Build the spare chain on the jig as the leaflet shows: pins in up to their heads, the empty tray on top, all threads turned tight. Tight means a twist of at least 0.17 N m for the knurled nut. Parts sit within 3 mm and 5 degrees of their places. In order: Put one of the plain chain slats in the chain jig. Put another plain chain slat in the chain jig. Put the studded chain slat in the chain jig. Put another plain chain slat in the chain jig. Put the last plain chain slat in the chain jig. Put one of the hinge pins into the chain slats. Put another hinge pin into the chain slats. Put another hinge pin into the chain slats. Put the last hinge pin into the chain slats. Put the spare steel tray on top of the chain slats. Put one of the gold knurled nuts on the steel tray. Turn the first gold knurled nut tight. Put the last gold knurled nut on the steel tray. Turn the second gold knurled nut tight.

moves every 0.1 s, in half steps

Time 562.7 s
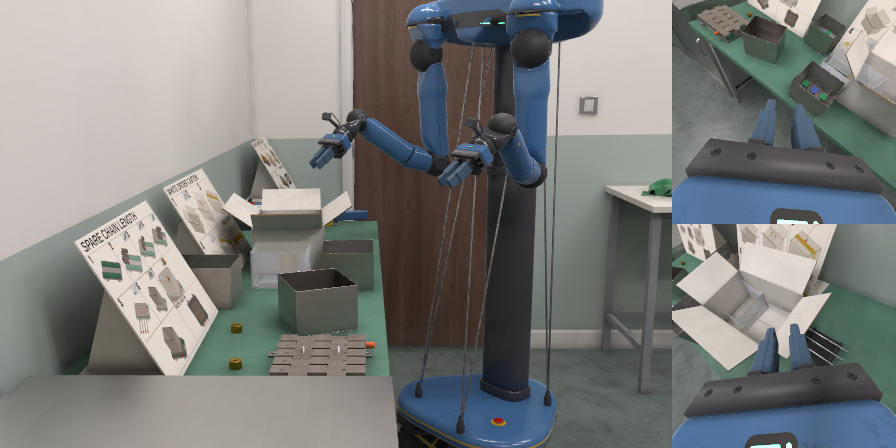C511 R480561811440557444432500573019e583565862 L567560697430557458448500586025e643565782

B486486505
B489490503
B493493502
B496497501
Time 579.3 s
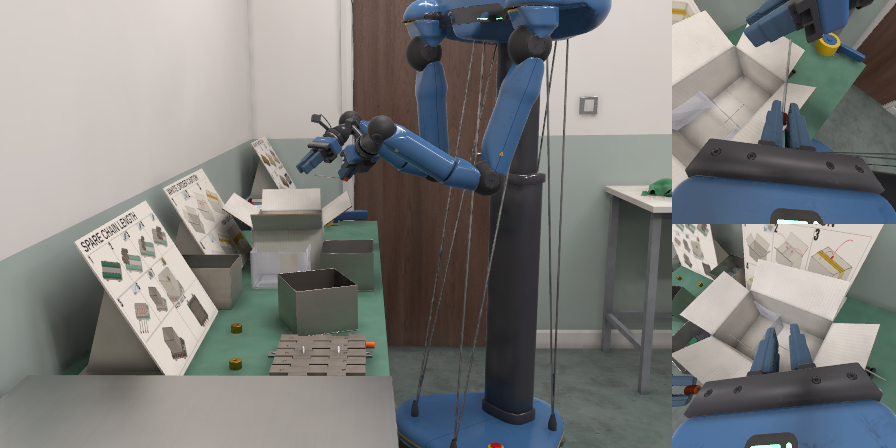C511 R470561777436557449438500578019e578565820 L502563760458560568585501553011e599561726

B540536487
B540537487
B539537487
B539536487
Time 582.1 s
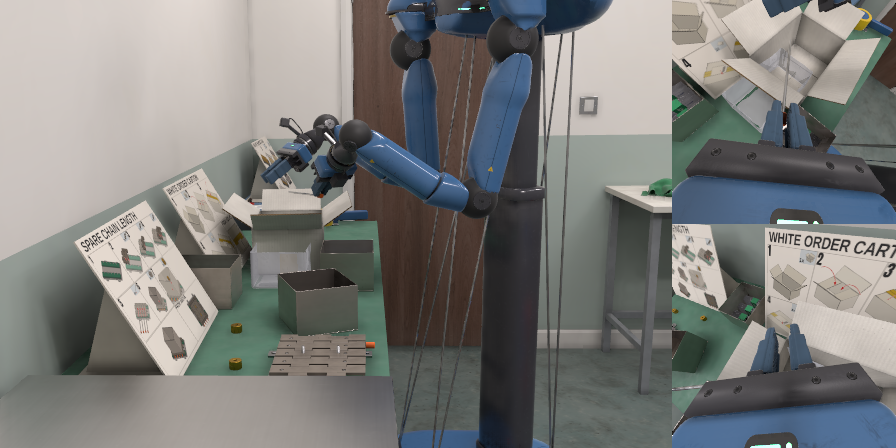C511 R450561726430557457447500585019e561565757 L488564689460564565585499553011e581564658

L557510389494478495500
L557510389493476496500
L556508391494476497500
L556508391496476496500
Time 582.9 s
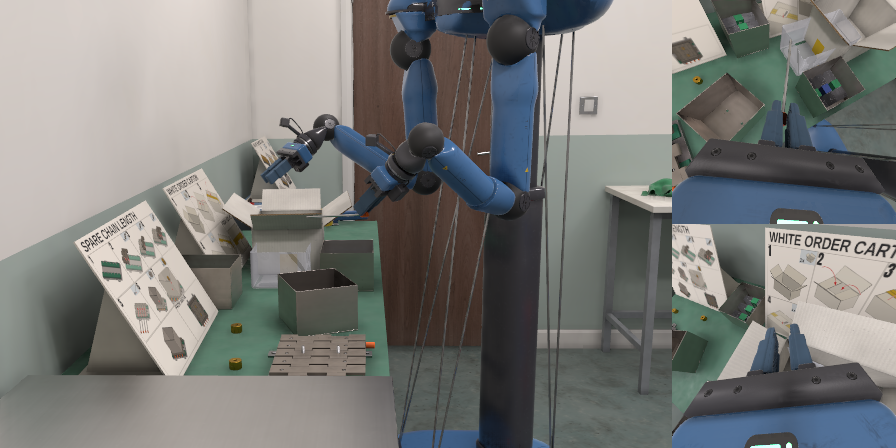C511 R450561726430557457447500585019e561565757 L513567640443569544560500580011e599565660

L556508388497476500500
L557508389497474500500
L559508388499474501500
L557506386500476503500
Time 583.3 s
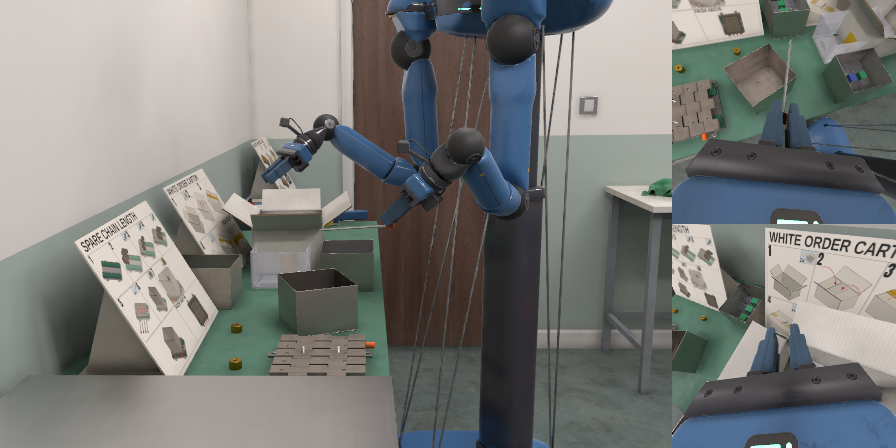C511 R450561726430557457447500585019e561565757 L525569615434569531544501590011e597565659

L557506386499476504500
L557506386499476504500
L556506388502476504500
L557506386502476507500
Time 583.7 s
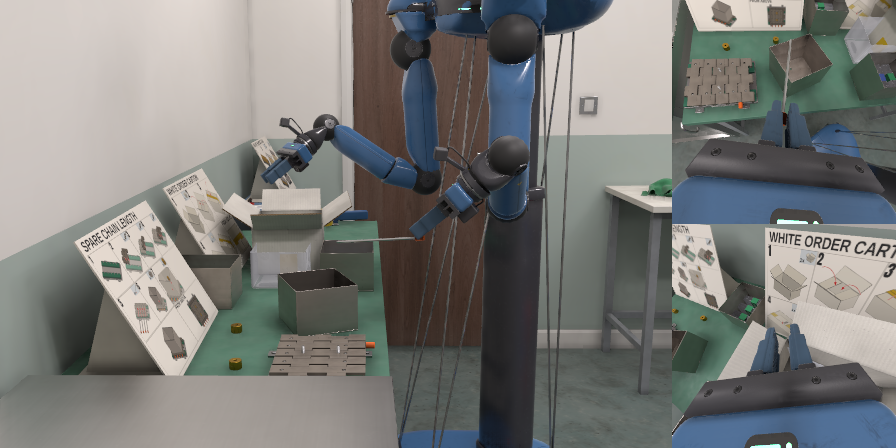C511 R450561726430557457447500585019e561565757 L538570590427566519527502596011e596565650

L559504388502476507500
L557506389502476507500
L550516399502480507500
L544528415502482507500
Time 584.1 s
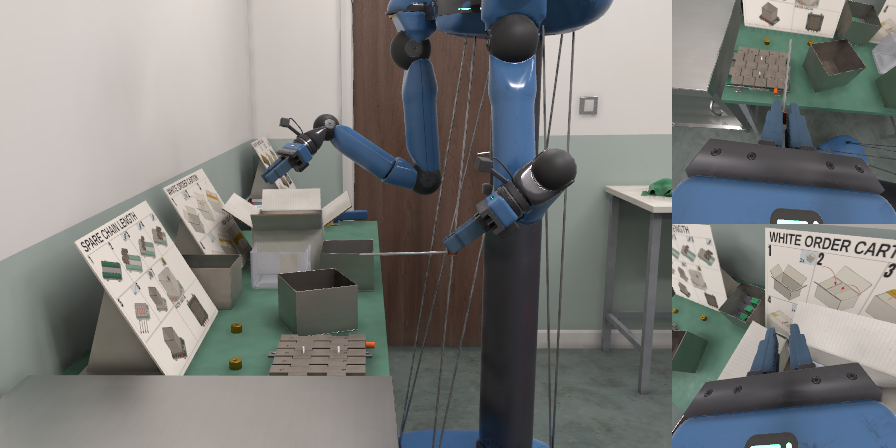C511 R450561726430557457447500585019e561565757 L550573566421561508511501599011e597563637

L531550441502486504500
L517570464500492503500
L508584483
L503594494
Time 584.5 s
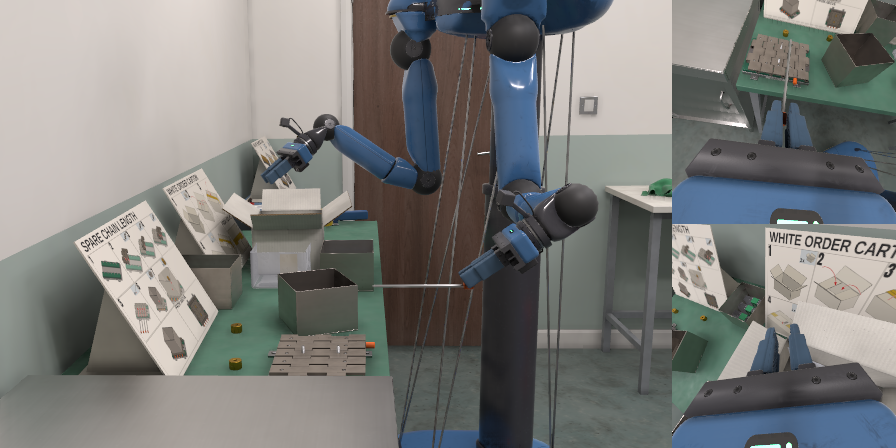C511 R450561726430557457447500585019e561565757 L554585557419558504505500600011e599562634

L501600499
L503598500
L503588500
L500574500
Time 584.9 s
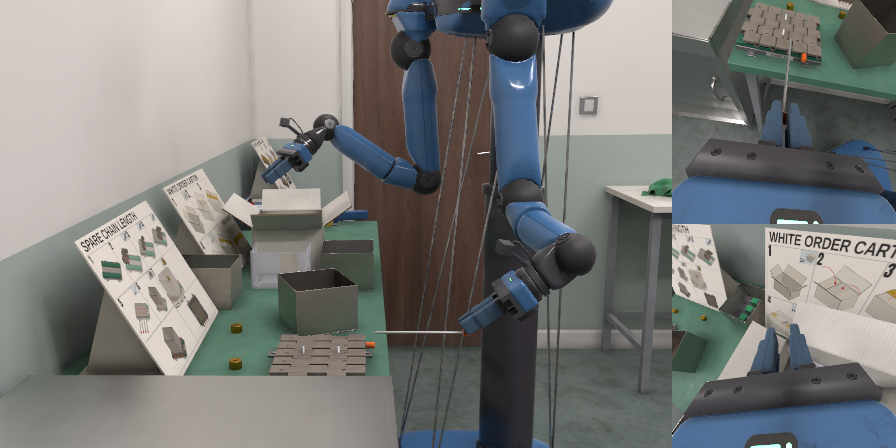C511 R450561726430557457447500585019e561565757 L555609557419558504504500600011e599562634

L500552500
L500530503
L501512501
hold
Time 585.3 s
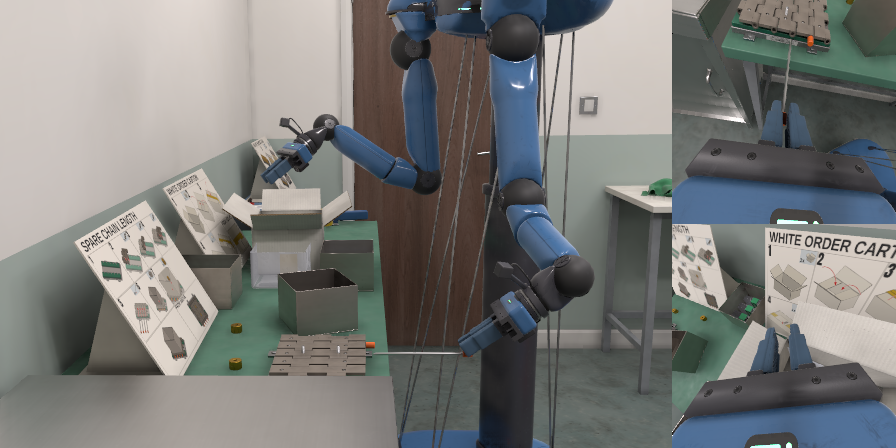C511 R450561726430557457447499585019e561565757 L555617557419558503504500600011e599561632

hold
hold
hold
L497498500
L494498500
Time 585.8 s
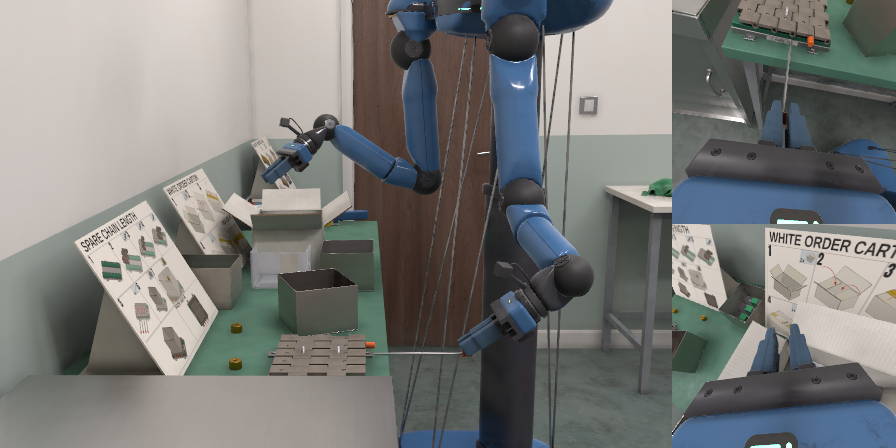C511 R450561726430557457447499585019e561565757 L555617557419559503504500600011e599561632

L489498500
L484496502
L483496501
L480498501
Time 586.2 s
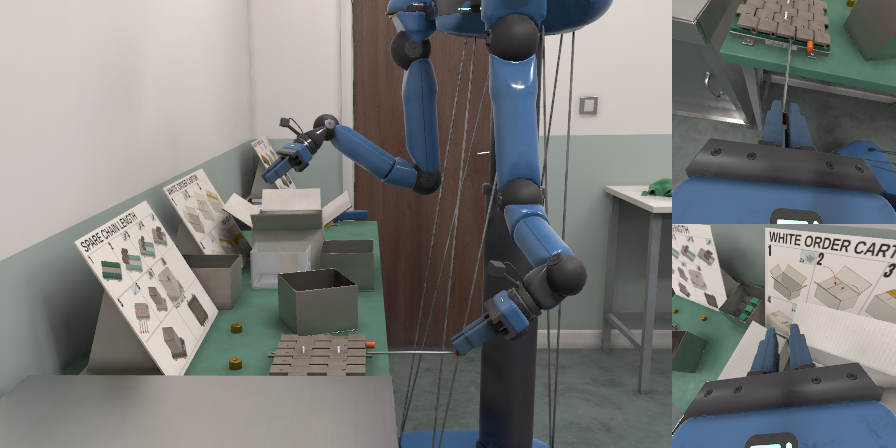C511 R450561726430557457447499585019e561565757 L551616557419559503504500600011e598561632

L480498501
L486498500
L490500502
L494500500
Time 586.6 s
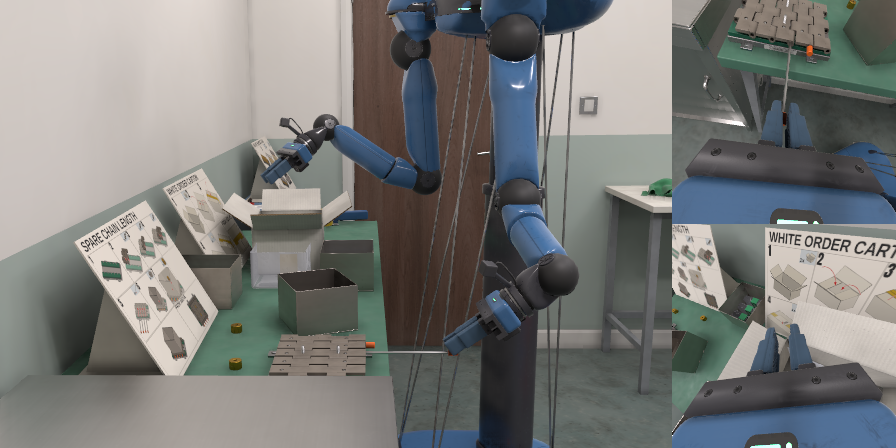C511 R450561726430557457447499585019e561565757 L548616558419559503504500600011e597561633

L497498500
hold
L500500500
hold
